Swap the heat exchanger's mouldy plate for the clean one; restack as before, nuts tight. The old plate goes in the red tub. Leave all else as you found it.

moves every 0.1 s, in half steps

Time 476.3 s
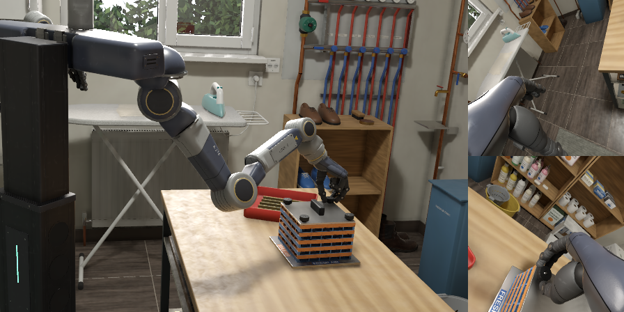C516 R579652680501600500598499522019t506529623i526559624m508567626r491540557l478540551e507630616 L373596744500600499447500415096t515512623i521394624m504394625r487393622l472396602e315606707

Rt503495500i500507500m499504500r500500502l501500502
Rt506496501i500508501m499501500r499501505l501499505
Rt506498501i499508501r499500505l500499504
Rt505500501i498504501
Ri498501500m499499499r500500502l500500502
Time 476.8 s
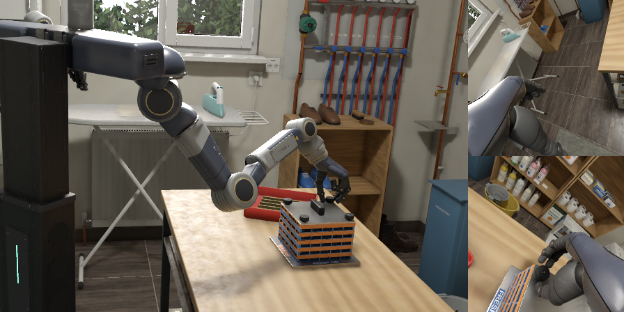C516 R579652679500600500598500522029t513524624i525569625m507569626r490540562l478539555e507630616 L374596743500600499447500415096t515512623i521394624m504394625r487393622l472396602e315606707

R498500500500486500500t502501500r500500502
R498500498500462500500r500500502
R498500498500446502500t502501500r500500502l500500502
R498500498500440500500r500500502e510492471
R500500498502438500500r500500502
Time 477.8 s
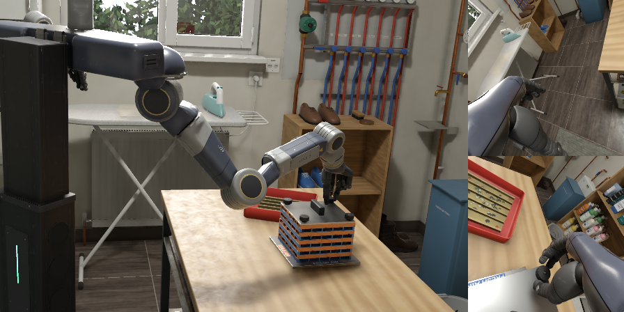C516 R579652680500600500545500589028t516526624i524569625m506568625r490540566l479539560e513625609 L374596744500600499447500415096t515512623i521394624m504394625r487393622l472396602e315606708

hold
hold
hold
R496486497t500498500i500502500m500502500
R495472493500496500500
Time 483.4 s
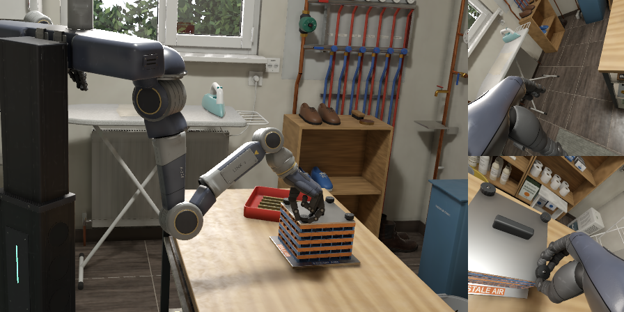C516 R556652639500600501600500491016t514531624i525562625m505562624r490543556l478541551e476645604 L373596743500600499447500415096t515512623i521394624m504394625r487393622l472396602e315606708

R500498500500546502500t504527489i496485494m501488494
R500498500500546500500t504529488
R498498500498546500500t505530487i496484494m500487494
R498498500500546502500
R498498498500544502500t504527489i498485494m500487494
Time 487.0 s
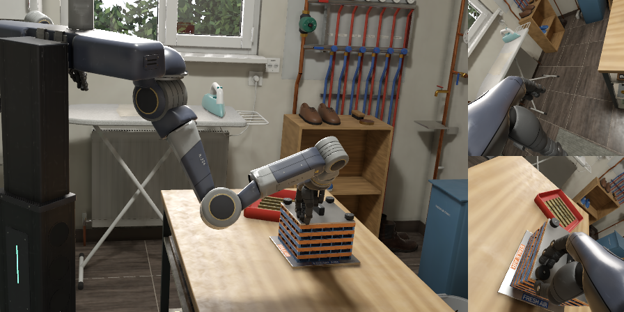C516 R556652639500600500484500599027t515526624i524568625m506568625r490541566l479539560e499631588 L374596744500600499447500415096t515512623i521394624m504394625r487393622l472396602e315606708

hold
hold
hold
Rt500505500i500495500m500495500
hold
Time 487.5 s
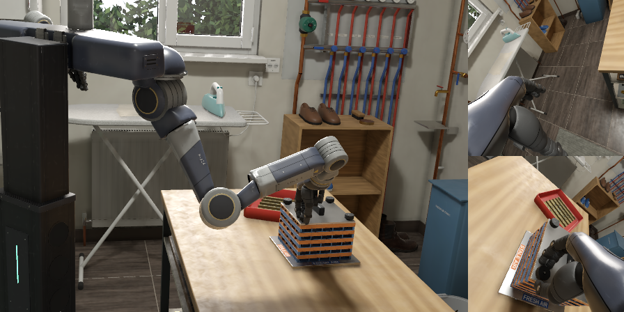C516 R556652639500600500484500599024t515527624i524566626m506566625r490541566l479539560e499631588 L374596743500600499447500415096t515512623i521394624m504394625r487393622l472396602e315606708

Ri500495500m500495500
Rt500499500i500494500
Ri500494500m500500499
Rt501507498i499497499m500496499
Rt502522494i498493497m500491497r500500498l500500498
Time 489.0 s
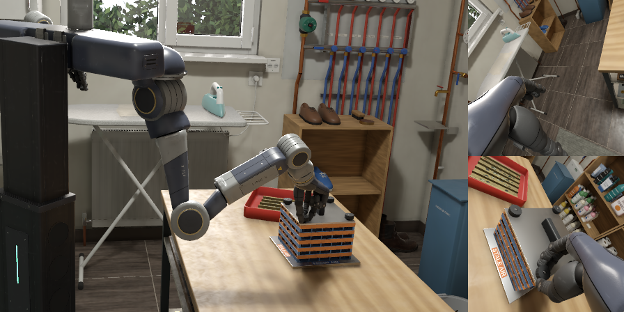C516 R556652639500600500565500576016t514530624i525561625m507563625r491541557l479541552e482642596 L373596744500600499447500415096t515512623i521394624m504394625r487393622l472396602e315606708

R498498498500564500500r499501499l500501498
R498498498500560500500
R498500498500552500500
R498498498500548500500t507532486m498483492r500501499
R498498498500546500500
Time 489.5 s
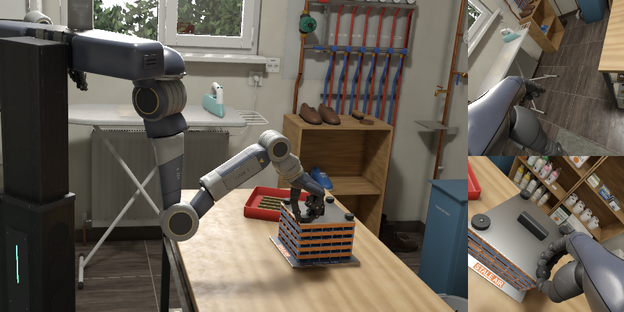C516 R556652639500600501594500534016t513531624i525561625m506563625r490542556l478542551e474645603 L373596744500600499447500415096t515512623i521394624m504394625r487393622l472396602e315606708

R500500498500546500500
R501498496500546500500
R499498496500546500500
R501498496500548500500
R501498496500544500500
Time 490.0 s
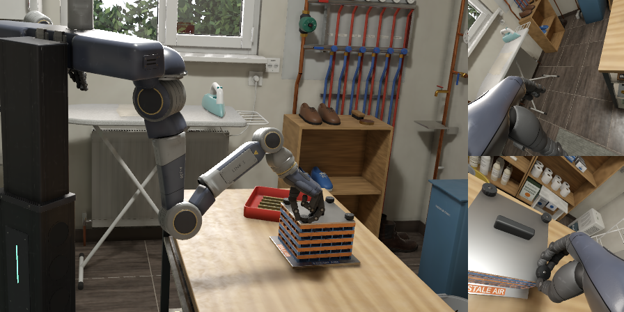C516 R556652639500600501600500492016t513531624i525561625m505563625r490543556l478542551e475645605 L373596744500600499447500415096t515512623i521394624m504394625r487393622l472396602e315606708

R499498496500538500500
R499498496498526500500t504517495i498492498m500491497
R499498496498512502500t500499500i500499500m500499500
Rt500498500i500502500m500501500
Rt500497500i500503500m500503500
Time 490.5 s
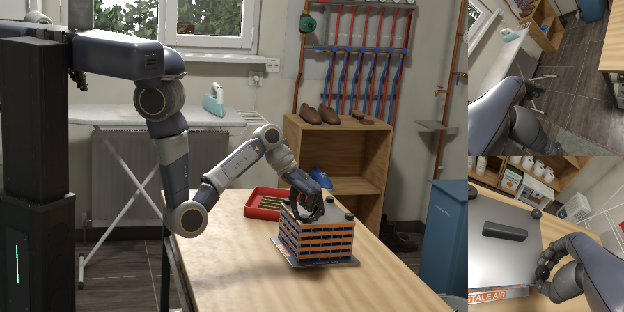C516 R556652639500600499597500476020t513528624i525563626m505564625r490543556l478542551e478645606 L374596744500600499447500415096t515512623i521394624m504394625r487393622l472396602e315606708

R498500498502500500500t500497500i500504500m500504500
Rt501496500i499504500m500504500r500499502l500499501
Rt501497500r500497503l500498505
Rt502499500m501501500r500498506l500499504
R500500500500476500500r500499504l501498504
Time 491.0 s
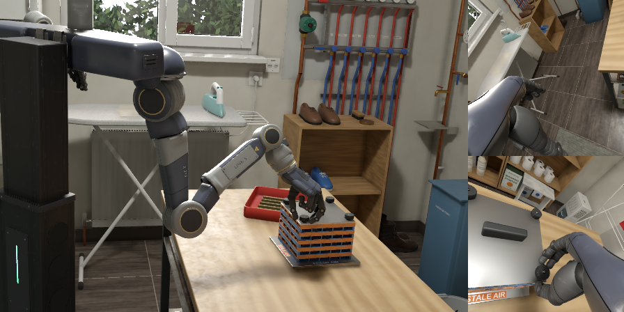C516 R556652639500600500598500478028t514525624i524568626m506568625r490540560l478540555e478645606 L373596744500600499447500415096t515512623i521394624m504394625r487393622l472396602e315606708

R500500498500436500500r500500503l501499504e476504485
R499500496500410500500r500500502l501499504
R498500498500402500500r500500502l500501503
R500500500500400500500r500500502l500500502
R500500498500400500500r500500502l500500501
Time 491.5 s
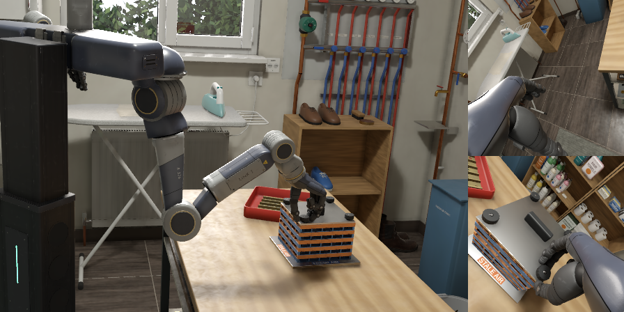C516 R556652639500600499581501559028t515525624i524568625m506568625r490540564l479539559e476645601 L373596743501600499447500415096t515512623i521394624m504394625r487393622l472396602e315606708

R500500498502422500500r500500502
R501498496502462500500r500500502e519488477
hold
hold
hold
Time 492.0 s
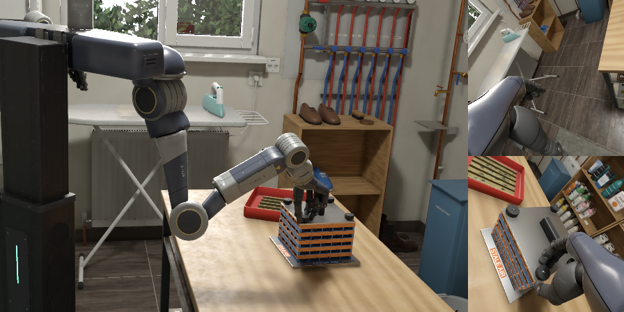C516 R556652639500600500563500577028t515525624i524568625m506568625r490540566l479539559e481642597 L373596743500600499447500415096t515512623i521394624m504394625r487393622l472396602e315606707

Rt500504500i500495500m500495500
hold
Ri500494500m500494500
Rt500499500i500494500m500494500
Rt500501500i500499499m500499499
R498500498t501513497i499494498m500494497r500500498l500500499
Rt503526491i498489495m499489494r500500497l501500497
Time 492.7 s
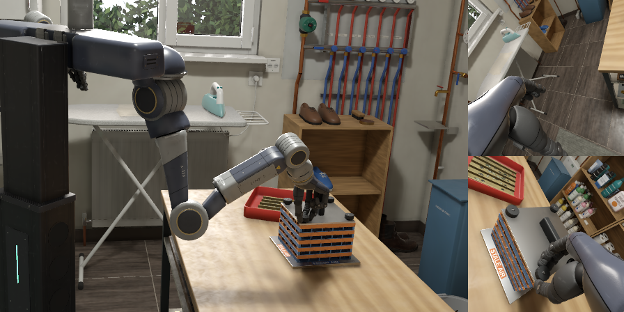C516 R556652639500600500563500577020t515528624i524562625m506563625r490540566l479539559e481642597 L374596744500600499447500415096t515512623i521394624m504394625r487393622l472396602e315606707

Rt504533486i497484494m499484492
R498498498500510500500r500500497
R498498500500528500500t503531487i497483494m499484493r500500497l501501497
R498498500500542500500
R500498498500546498500i497484494r500500497
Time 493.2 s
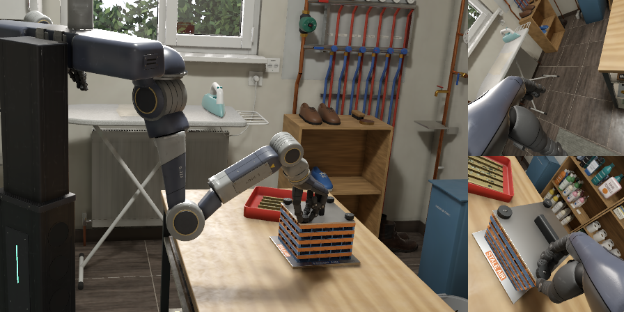C516 R556652639500600500576500565016t512531624i525560625m505563625r490540561l479540555e478643599 L374596744500600499447500415096t515512623i521394624m504394625r487393622l472396602e315606707

R500498498500546498500t507531487m500483492r500500497l500500498
R501498496500548500500
R501500496500548500500t510531487r500501498l500500498
R499498496500546500500
R499498496500546500500
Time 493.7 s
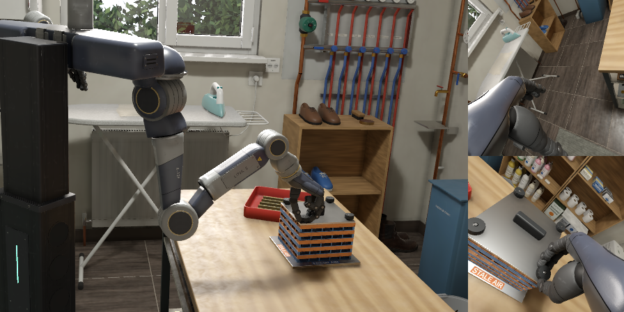C516 R556652639500600500596500527016t511531624i525560625m507563625r491541558l479540552e474645604 L373596744500600499447500415096t515512623i521394624m504394625r487393622l472396602e315606707

R499500496500546500500t510531487r499501499l500501499
R499498496500538500500
R499498496500524500500t511531487r499501499
R499500496500512502500t506517495i498492497m499491496e511498494
Rt499500500i500499500m500499500r501500501l500499500
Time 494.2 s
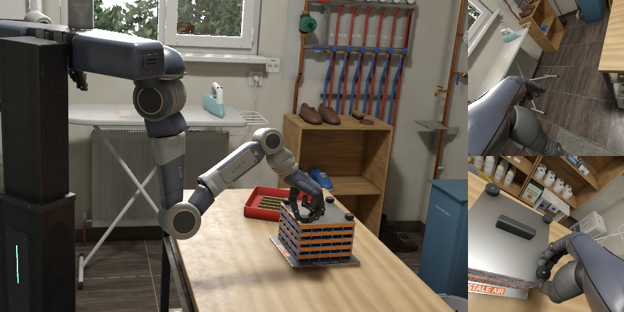C516 R556652639500600500600500499016t512530624i525560625m507563625r490542557l479541551e475645605 L374596744500600499447500415096t515512623i521394624m504394625r487393622l472396602e315606707

Rt499499500i500501500m500501500r501499501
Rt500497500i500502500m500502500
Rt500497500i500504500m500503500
R498500498500500500500t502496500i499505500m500504500r500500502l501500502
Rt503497501i499506500r500498503l501499503
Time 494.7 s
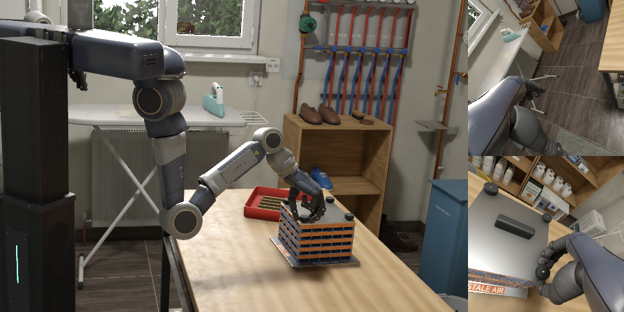C516 R556652639500600500600500498025t511526624i526565625m507567626r491541558l478540552e475645605 L373596744500600499447500415096t515512623i521394624m504394625r487393622l472396602e315606707

Ri498504500m499501500r499499506l500499506
R500500500500482500500t502500500i499501500
R500500498500450500500l500500503
R498500498500428500500r500500502l501500502
R498500498500420500500t501500500r500500502
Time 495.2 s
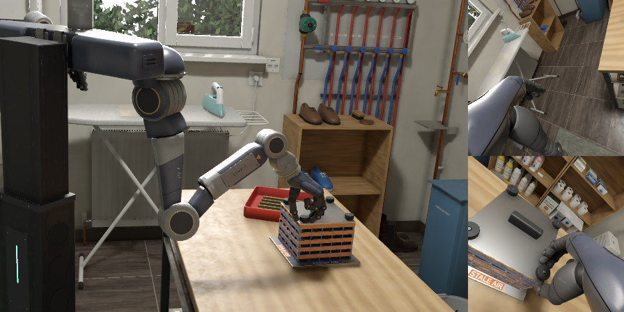C516 R556652639500600500596500529028t514525624i524568625m506568626r490540564l479539558e474645603 L373596744500600499447500415096t515512623i521394624m504394625r487393622l472396602e315606708

R500500498500418500500l500500502
R500500498502420500500r500501501e536484462
R500500498502438500500
R499500496500470500500
hold
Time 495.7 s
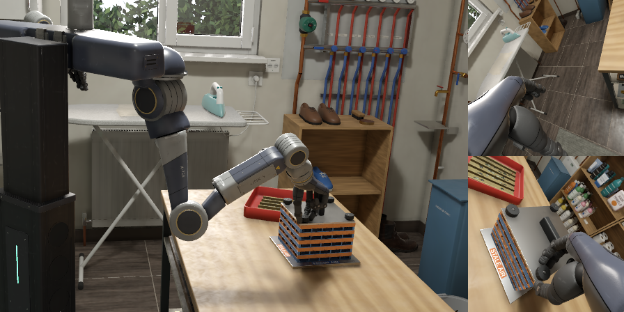C516 R556652639500600500563500577028t515525624i524568625m506568625r490540566l478539560e481642597 L374596743500600499447500415096t515512623i521394624m504394625r487393622l472396602e315606708

R498498500
R498498500502500500500
hold
hold
R500500498t500504500i500495500m500494499
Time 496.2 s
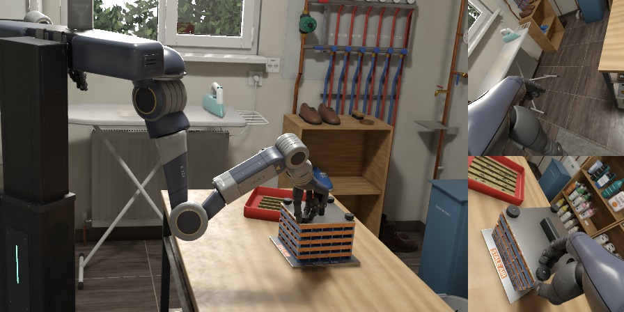C516 R556652639500600500563500578028t515525624i524568625m506568626r490540566l478539560e481642597 L374596744500600499447500415096t515512623i521394624m504394625r487393622l472396602e315606708

hold
Rt500504500i500495500
Rt500499500i500495500m500501500
Ri500495500m500501500
Rt500507498i499497499m500497499
Rt502519495i498492497m500491497r500500497l501501498
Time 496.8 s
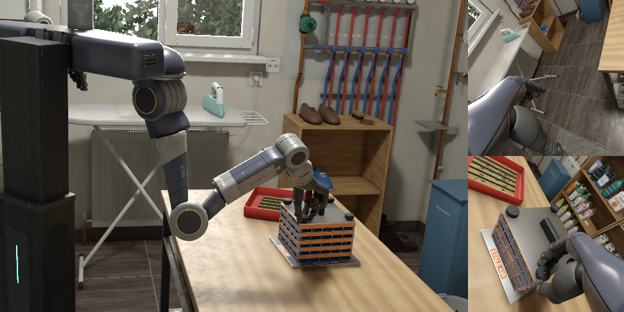C516 R556652639500600500563500578020t515528624i524562626m506564625r490540566l478539560e481642597 L374596744500600499447500415096t515512623i521394624m504394625r487393622l472396602e315606708

Rt502521494i498491496m500490496
R498500498500510500500t501516495i499492497m500492497r500500497l501501497
R498500498500530500500t501519494i498490496m499491496r500500497l501500497
R498498498500542500500t502522493i498489496m499489496r500500497
R498498498500546500500t503522492r500500497l500500498
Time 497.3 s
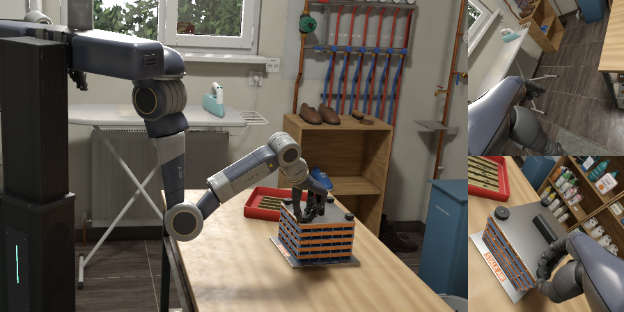C516 R556652639500600500579500561017t512530624i524561625m506564625r490540561l479540555e478644599 L373596744500600499447500415096t515512623i521394624m504394625r487393622l472396602e315606708

R500500498500546500500t505523492i498489496m500488495r500500497l500500498
R501500496500546500500t507525491i498488496m500486494l500500498
R501498496498546500500t509528489i497487495m499484493r500501497l500501498
R501498496498548500500t510530487i497486495m499483492l500501498
R501500496500548500500
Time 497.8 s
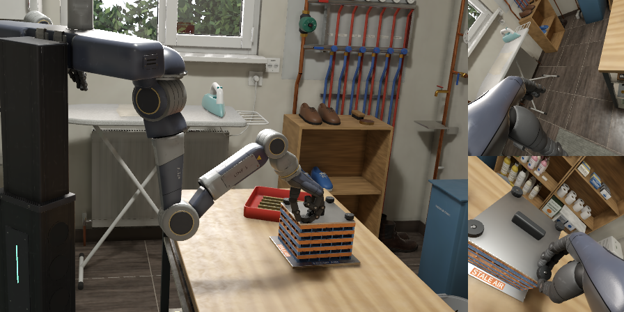C516 R556652639500600500598500522016t511531623i524560625m506564625r490541557l479541552e474645604 L373596744500600499447500415096t515512623i521394624m504394625r487393622l472396602e315606708

R499498496500548500500r500501499l500501499
R499498496500538500500t511530488l500501499
R501500496500524500500
R499498496500512500500t506516495i498493497m499491496
Rt500501500i500501500m500500501l500499501
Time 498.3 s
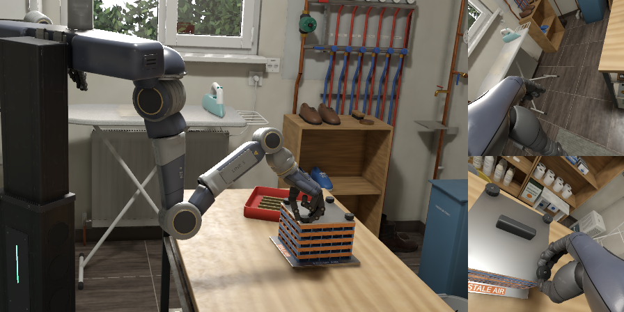C516 R556652639500600500600500498017t511531623i525561625m507565625r490542557l478542551e475645605 L373596744500600499447500415096t515512623i521394624m504394625r487393622l472396602e315606708

Rt500499500i500502500m500502500r500499500
Rt500498500i500503500m500502500
Rt500497499i500503500m500503499
Rt500497500i500503500m500503500
Rt500497500m500502500
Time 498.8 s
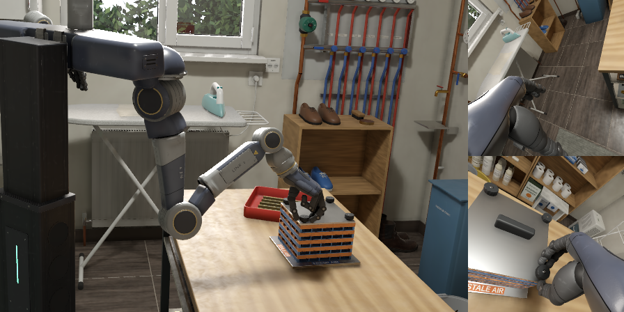C516 R556652639500600500600500498025t510527623i525566625m507569625r490541557l478541552e475645605 L373596743500600499447500415096t515512623i521394624m504394625r487393622l472396602e315606708

hold
R500502500500482500500t501499500i500501500m500499500r500500502l501500501
R500502500500450500500t503499501i499501500m499499500r500499504l501499504e493500486
R498500498500428500500t503499501i499501500l501499503
R499500496500420500500i499501500r500498503
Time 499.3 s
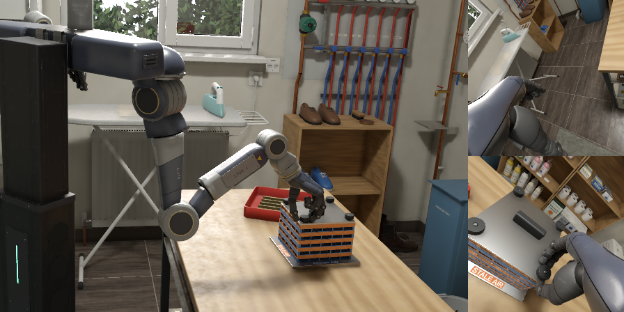C516 R555652639500600499593500536027t513525624i524567625m506568625r490540561l479540555e474645603 L373596744501600499447500415096t515512623i521394624m504394625r487393622l472396602e315606708

R501500496502418500500r500500502l500500502
R502500498502420500500t501500500r500500502
R500500498500438500500
R498500498500470500500r500500502l500500502
hold
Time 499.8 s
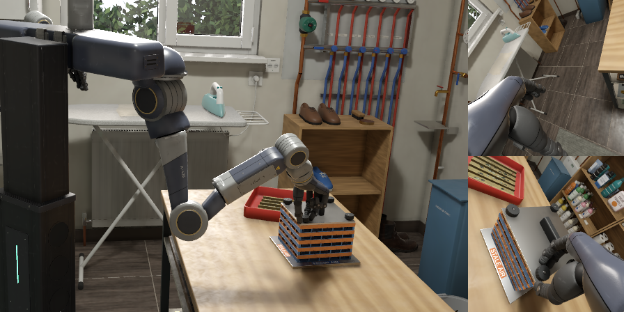C516 R556652639500600500563500577028t514525624i524568625m506568625r491539563l478540558e481643598 L374596743500600499447500415096t515512623i521394624m504394625r487393622l472396602e315606708

Rr500501501
hold
Rt501505500i500496500m500495500r500501502l500499501
hold
Rt501505500i500496500m500495500
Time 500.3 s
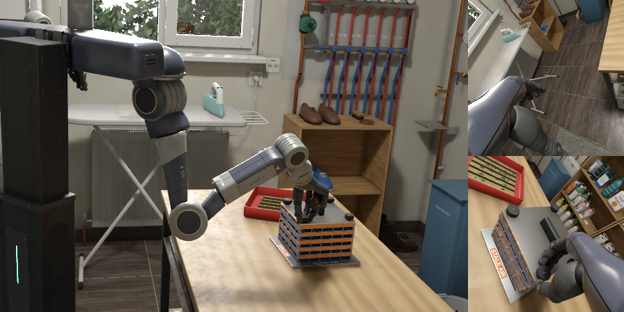C516 R556652639500600500563500577022t515528624i524565625m506565625r491540565l478539559e481643598 L373596744500600499447500415096t515512623i521394624m504394625r487393622l472396602e315606708

Rt501500500i500496500m500499500
Ri500496500
R500500498i500498500
Rt501514497i499496499m500494498r499500499l501501499
Rt502527491i498490496m499488495r499500497l501501498
Rt502528490i498489496m499488495l501501497
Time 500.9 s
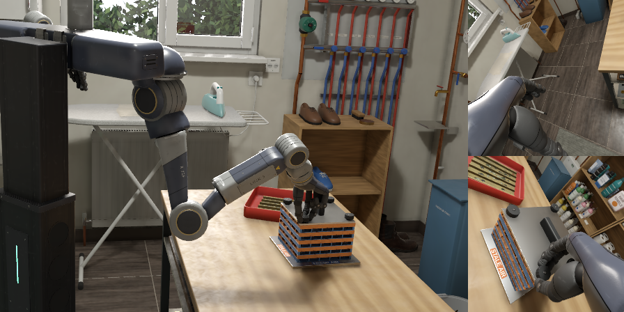C516 R556652639500600500563500577018t515530624i524562625m506563625r490541564l479540558e481642598 L373596744500600499447500415096t515512623i521394624m504394625r487393622l472396602e315606708

Rt502524491i498490496r500500497
R500500498500510500500i498489496m500488495r500500497l501500498
R500500498500528500500t502527490i498487496m500486494l500500498
R500500498500542500500t503530488i498486495m500485493r500500497l500500498
R500498498500546500500l500500498e477508512
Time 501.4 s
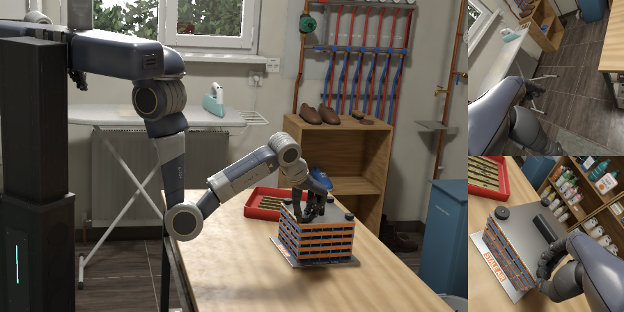C516 R556652639500600500579500561016t512530624i524561625m506563625r490540560l479540555e478644600 L373596744500600499447500415096t515512623i521394624m504394625r487393622l472396602e315606708

R500500498500546500500t506532487i497486495m499484493r500501497l500501498
R501500496500546498500t508533486m499483492l500501498
R501498496500548500500r500501497l500501498
R501498494500548500500t510533486r500501498l500501498
R501500494500546500500
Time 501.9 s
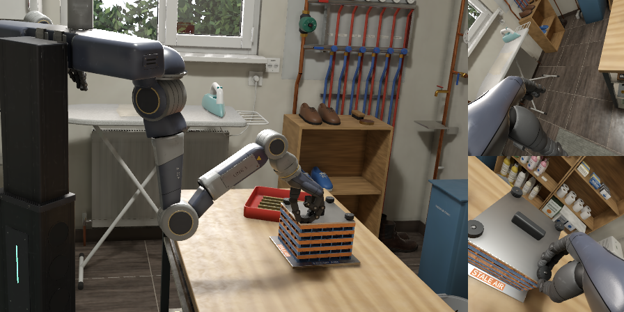C516 R556652639500600500596500526016t510531624i524560625m506564625r490542557l478541552e474645604 L373596744500600499447500415096t515512623i521394624m504394625r487393622l472396602e315606707

R501500494500546500500
R501498494500540500500t511533486r500501499
R501500494498524500500
R499500494498512500500t506517495i499493498m500491497
Rt500501500i500501500m500499500r500499500
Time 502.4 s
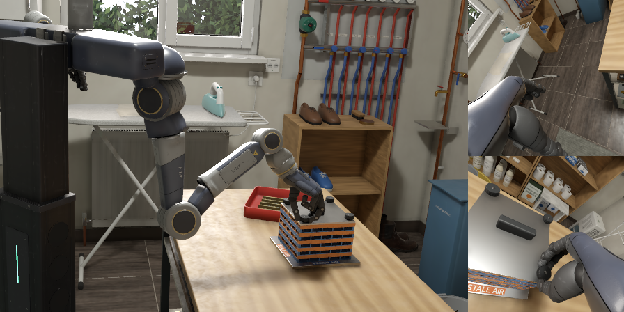C516 R556652639501600500600499498017t511530624i524561625m507564625r490543556l478542551e474645605 L373596744500600499447500415096t515512623i521394624m504394625r487393622l472396602e315606707

R499500494500502502500t500498500i500501500m500501500
Rt500497500i499503500m499502500
Rt500497500i499503500m500504500
R498500498t501496500i499504500m500505500r500499502l500499501
Rt503497500i500504500m500502500r500499503l501497503
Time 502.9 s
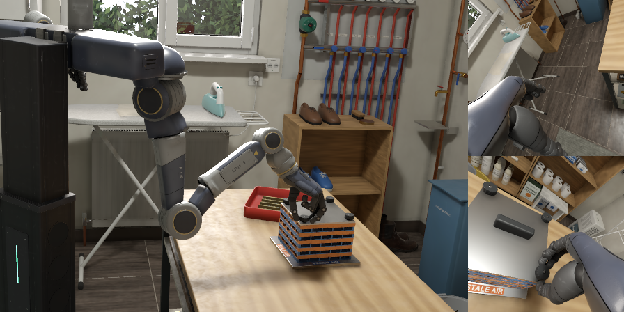C516 R556652639500600500600500497027t511526624i523566625m506569626r490541557l478541551e475645605 L373596743500600499447500415096t515512623i521394624m504394625r487393622l472396602e315606707

Rt503499500i500504500r500499507l501498505
R500500500t503500500i500502500
Rr500500505l500500502
R500500498500482500500i500499500r500501503l500500502
R498500498500450500500r500500502e493500486
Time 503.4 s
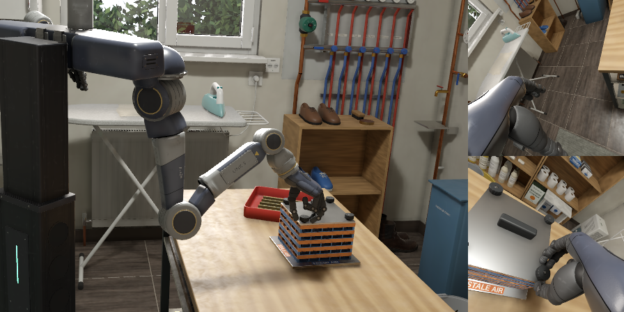C516 R556652639500600499600500508028t515525624i523569625m506568626r490541564l478539557e475645605 L373596744500600499447500415096t515512623i521394624m504394625r487393622l472396602e315606707

R498500498500426500500r500500502
R498500498502420500500l500500502
R500500498502420500500
R500500498500420500500
R500500498500438500500l501500501
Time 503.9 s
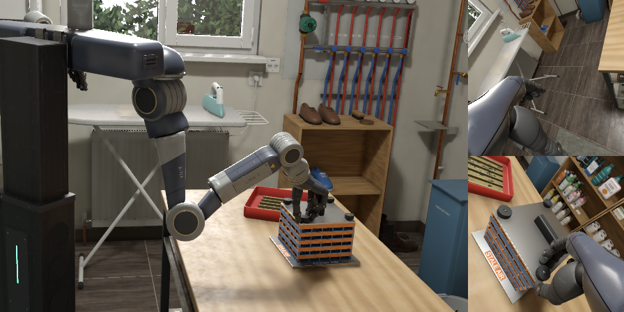C516 R556652639500600499569500572028t515525624i523568625m506568625r490540566l478539559e479643599 L373596744500600499447500415096t515512623i521394624m504394625r487393622l472396602e315606708

R498500498502470500500
R498500498502492500500
hold
hold
Rt500505500i500495500m500495500
hold
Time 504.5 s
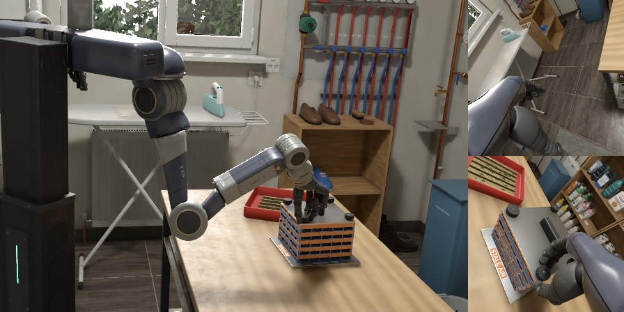C516 R556652639500600500563500577026t515526624i524567625m506567626r490540566l479539559e481642597 L373596744500600499447500415096t515512623i521394624m504394625r487393622l472396602e315606708

Ri500495500m500495500
Rt500499500i500495500
Rt501506499i500497499m500497499
R498500498t502519494i499491497m500491496r500500497l500500498
Rt503531488i498486494m500486493
Rt504533486i497485494m499484492l501500497
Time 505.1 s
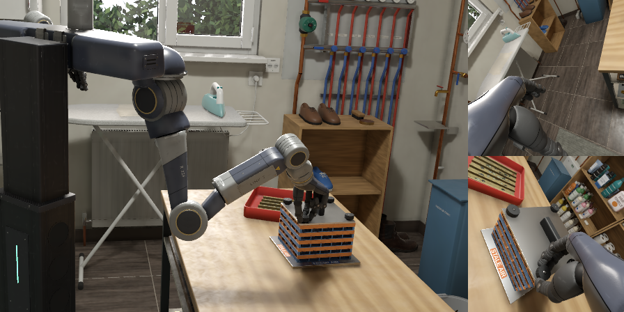C516 R556652639500600500563500577017t516530624i524562625m507563625r490540564l479539558e481642597 L374596744500600499447500415096t515512623i521394624m504394625r487393622l472396602e315606708

R498498498500510500500t502525491i498488496m499487495r500500497l501500497
R500498498500528500500t502522492i498490497m499488495
R500498498500542500500r500500497l500500498
R500498498500546500500r500500497l500500498
R500498498500548500500
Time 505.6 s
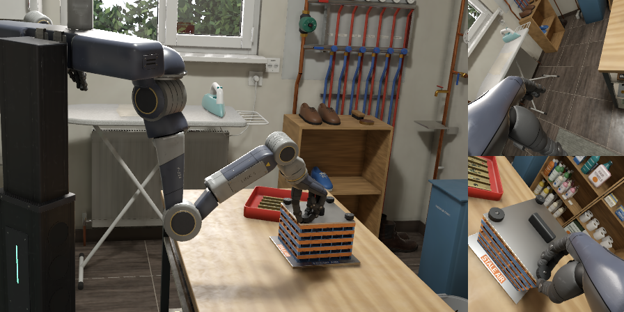C516 R556652639499600500584500554017t512530624i524561625m506563625r491540560l479539554e477644601 L373596744500600499447500415096t515512623i521394624m504394625r487393622l472396602e315606708

R500498498498548500500t506524491i498489496m500487494r499500497l500501498
R501498496498546500500t508528490i497488496m500485494r499501498e490504508
R501498496500546500500t510530488i497487495m499483493
R499498496500546500500t510532487i497486495m499482492r500501499l500501499
R499500496500548500500r500501499
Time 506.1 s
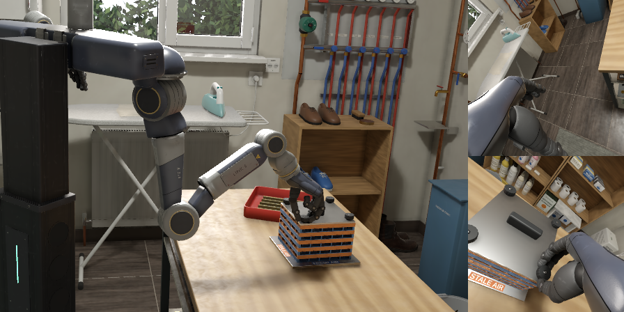C516 R556652639500600500599500514016t511531624i524561625m507563625r490541557l478541552e474645604 L373596744500600499447500415096t515512623i521394624m504394625r487393622l472396602e315606707

R499498496500540500500i497485494l500501499
R498498498500524500500
R498500498500510500500t506517495i498493497m498490496
Rt501500500i500501500m499500500
Rt500498500i500502500m500501500
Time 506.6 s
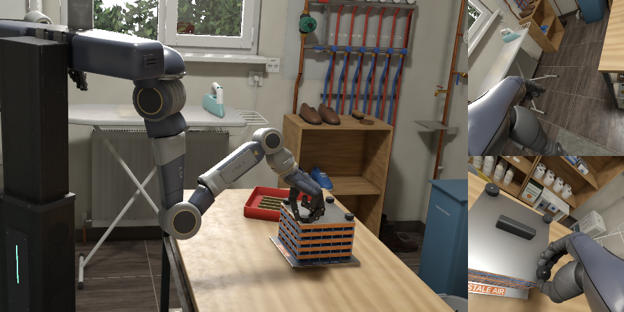C516 R556652639501600500600499498018t510530624i525562625m507565626r490542557l478541551e475645605 L373596744500600499447500415096t515512623i521394624m504394625r487393622l472396602e315606707

Rt501497500i500503500m501502500
Rt501497500i500503500m501503500
Rt502496500i500505500m500504499r500500502l500499502
Rt502497500i499505500m499504499r500497503l501498503
Rt503499500i499503500m498502499r500499506l501498505
